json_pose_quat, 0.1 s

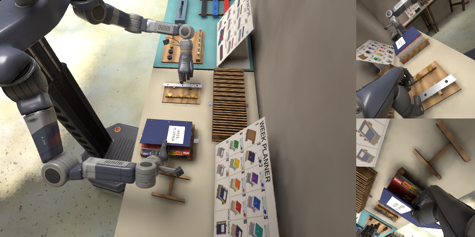R 489 -144 117, -14 98 -16, 4 -16 -99, 0, tips 15 39 124, 23 52 125, 5 51 125, -10 43 56, -22 42 51. L 450 260 69, 1 -6 -100, -19 98 -6, 20, tips 17 -23 106, 17 -71 107, 6 -44 74, -10 -40 66, -21 -39 59. Base. Camera 694 -528 956, -19 52 -84, 96 28 -5
{"right": {"position": [0.489, -0.144, 0.117], "rotation": [0.647, -0.759, -0.061, 0.040], "gripper": 0.000, "thumb": [0.015, 0.039, 0.124], "index": [0.023, 0.052, 0.125], "middle": [0.005, 0.051, 0.125], "ring": [-0.010, 0.043, 0.056], "little": [-0.022, 0.042, 0.051]}, "left": {"position": [0.450, 0.260, 0.069], "rotation": [0.003, -0.093, 0.995, -0.030], "gripper": 0.020, "thumb": [0.017, -0.023, 0.106], "index": [0.017, -0.071, 0.107], "middle": [0.006, -0.044, 0.074], "ring": [-0.010, -0.040, 0.066], "little": [-0.021, -0.039, 0.059]}, "base": [0.000, 0.000, 0.000]}

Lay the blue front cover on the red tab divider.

{"right": {"rotation": [0.647, -0.759, -0.064, 0.043], "thumb": [0.016, 0.058, 0.117], "index": [0.021, 0.043, 0.122], "middle": [0.005, 0.042, 0.120], "little": [-0.021, 0.042, 0.051]}, "left": {"thumb": [0.017, -0.022, 0.106], "middle": [0.007, -0.044, 0.075], "ring": [-0.010, -0.040, 0.065]}}
